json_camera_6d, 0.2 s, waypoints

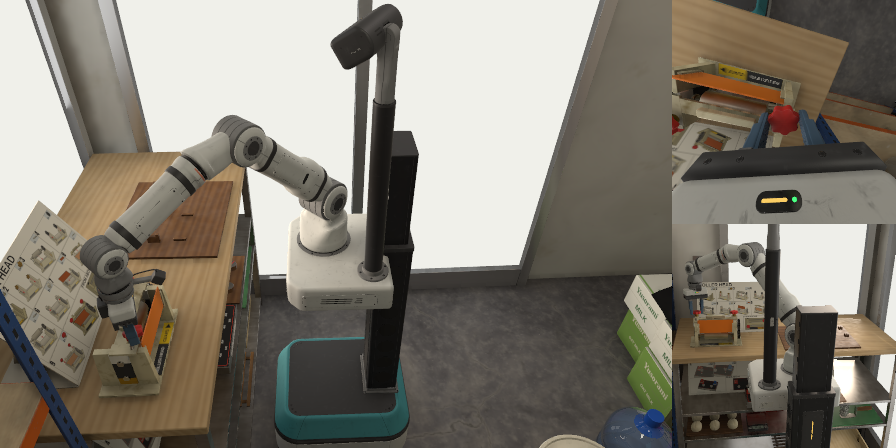R -451 239 1159, 0 78 63, 38 58 -72, 42. Base. Camera 1099, 1 -78 -62
{"arm": {"position": [-0.451, 0.239, 1.159], "rotation": [0.923, -0.243, 0.297, 0.384, 0.578, -0.720], "gripper": 0.042}, "base": [0.000, 0.000, 0.000]}

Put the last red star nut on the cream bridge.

{"arm": {"position": [-0.456, 0.242, 1.159], "rotation": [0.923, -0.243, 0.297, 0.384, 0.578, -0.720], "gripper": 0.032}, "base": [0.000, 0.000, 0.000]}
